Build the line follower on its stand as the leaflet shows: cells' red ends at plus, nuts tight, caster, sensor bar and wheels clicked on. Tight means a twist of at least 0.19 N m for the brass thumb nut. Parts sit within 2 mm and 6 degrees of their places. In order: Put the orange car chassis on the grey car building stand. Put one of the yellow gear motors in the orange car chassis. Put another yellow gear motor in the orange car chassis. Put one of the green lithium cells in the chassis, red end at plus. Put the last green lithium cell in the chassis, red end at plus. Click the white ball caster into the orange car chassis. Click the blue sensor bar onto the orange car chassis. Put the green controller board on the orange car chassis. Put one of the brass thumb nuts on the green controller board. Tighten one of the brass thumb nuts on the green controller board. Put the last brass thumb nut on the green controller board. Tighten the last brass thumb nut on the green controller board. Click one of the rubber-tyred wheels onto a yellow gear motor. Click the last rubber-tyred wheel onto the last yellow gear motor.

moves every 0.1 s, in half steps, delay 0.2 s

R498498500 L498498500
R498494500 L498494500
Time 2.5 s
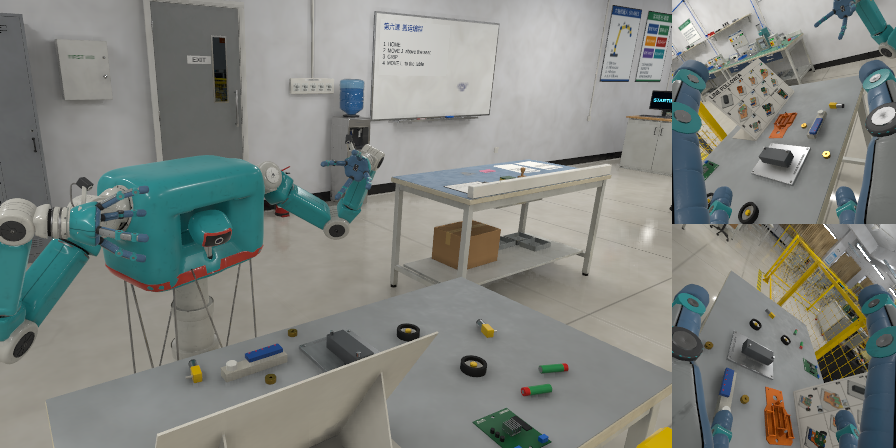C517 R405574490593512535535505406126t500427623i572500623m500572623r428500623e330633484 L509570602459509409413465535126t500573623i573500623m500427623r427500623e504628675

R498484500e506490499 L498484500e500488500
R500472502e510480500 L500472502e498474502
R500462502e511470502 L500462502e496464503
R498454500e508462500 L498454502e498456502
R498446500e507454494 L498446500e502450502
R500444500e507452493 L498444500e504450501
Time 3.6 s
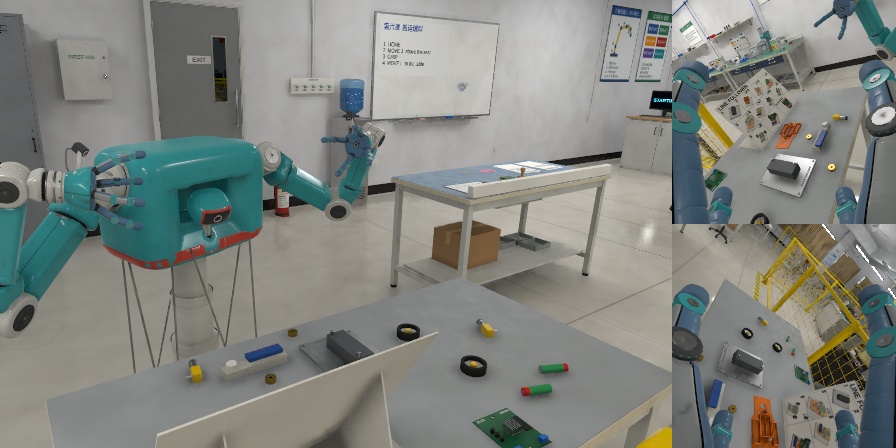C517 R405553490593512535534505406126t500427623i572500623m500572623r428500623e334614483 L509549602459509409413465535126t500573623i573500623m500427623r427500623e505607675

R500456500e504460501 L500456502e498460500
R500456500e502460502 L500456502e498458500
R498456500e502460502 L498456500e498458502
R498456500e502460502 L498456500e498458502
R498454500e504458499 L500454500e500458500
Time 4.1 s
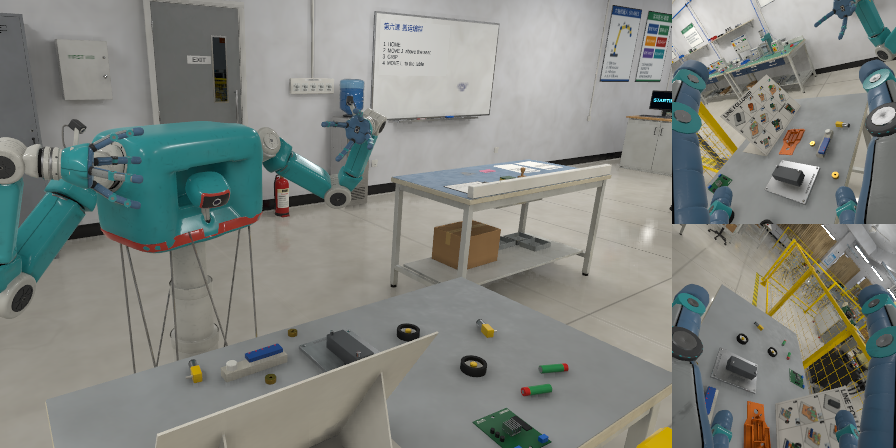C517 R405542490593512535535506406126t500427623i572500623m500572623r428500623e335604483 L509538602459509409413465535126t500573623i573500623m500427623r427500623e504596676

R500454500e504458499 L500454500e500458500
R500454500e504458499 L498454500e500458500
R500456502e504460499 L498456502e498458502
R498458502e502462502 L498458502e498460502
R498464500e504468507 L500464500e494464501
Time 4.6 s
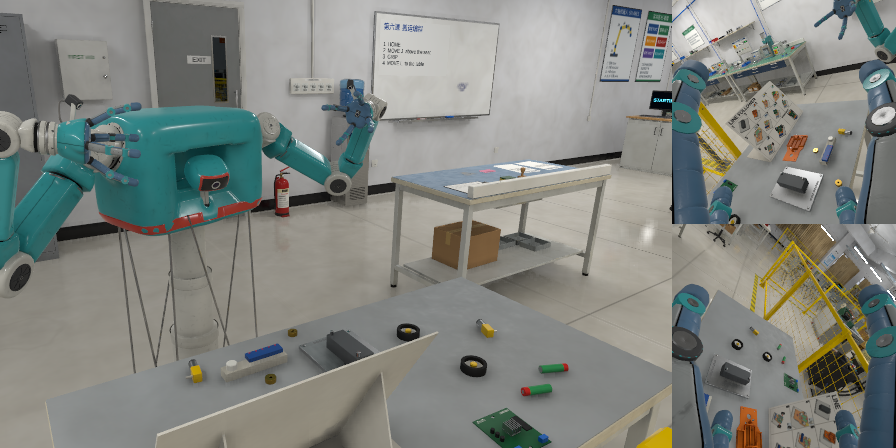C517 R405532489593512535535506406126t500427623i572500623m500572623r428500623e336592483 L509528602459509409413465535126t500573623i573500623m500427623r427500623e504584676

R498476500e502478510 L500474500e492474502
R498488500e503490505
hold
R500494500
hold
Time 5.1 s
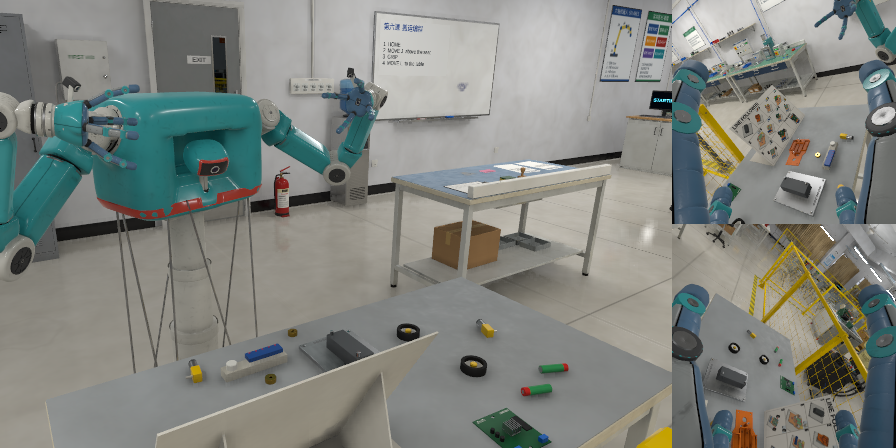C517 R405526490593512535534506406126t500427623i572500623m500572623r428500623e336588484 L509522602459509409413465535126t500573623i573500623m500427623r427500623e503579676

L498494500
hold
B500500506
B500500519
R500496502 L498496502 B500500536
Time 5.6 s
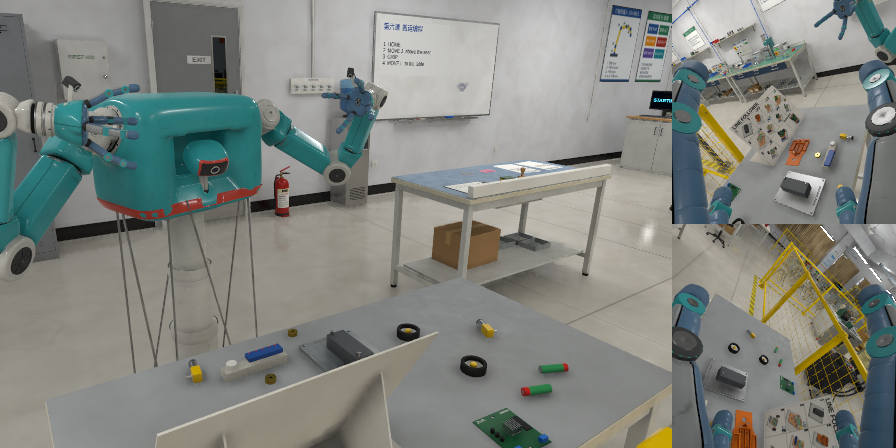C517 R405526489593512535535506406126t500427623i572500623m500572623r428500623e337588484 L509522602460509409413465535126t500573623i573500623m500427623r427500623e503579677

B500501551
L501498504 B500502561
B500503569
B500504574
R500496500 L498496500 B500506572
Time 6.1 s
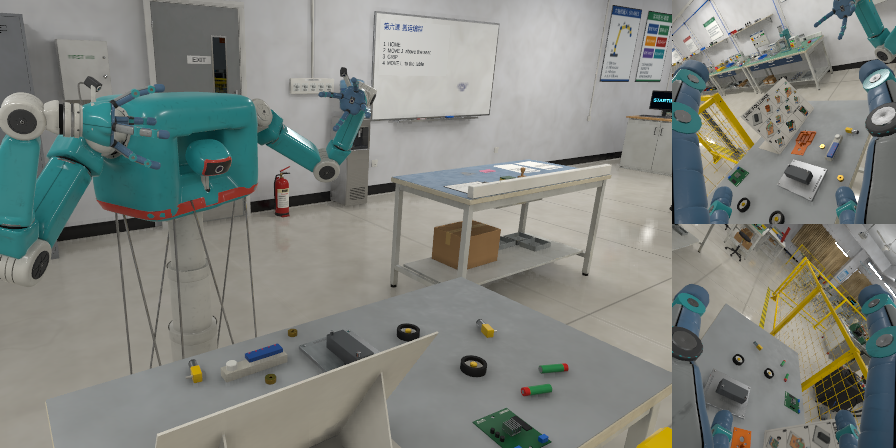C517 R421526491586512549549505413126t500427623i572500623m500572623r428500623e358587474 L507522619474509404409465521126t500573623i573500623m500427623r427500623e487579694

B500508566
B500509556
R498498500 B500511546
B501512531
B501514515
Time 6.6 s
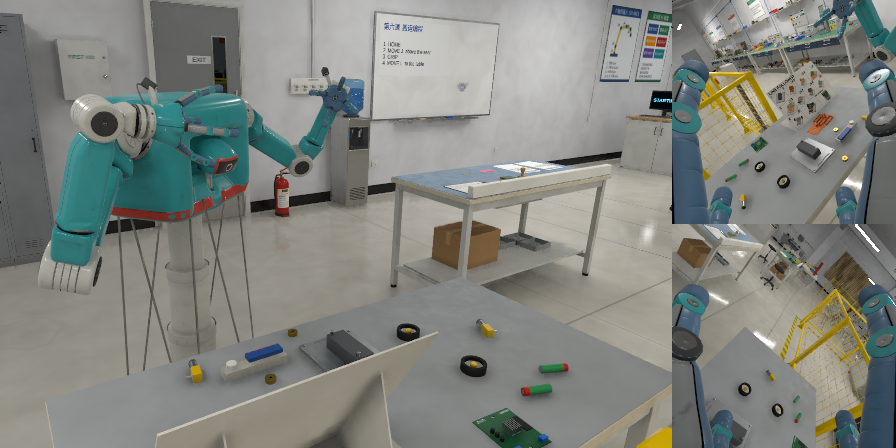C517 R445525498573512568568506427126t500427623i572500623m500572623r428500623e385587467 L498522643497509400406465500126t500573623i573500623m500427623r427500623e463579710

R500498498 L504498497
R495496497
hold
hold
hold
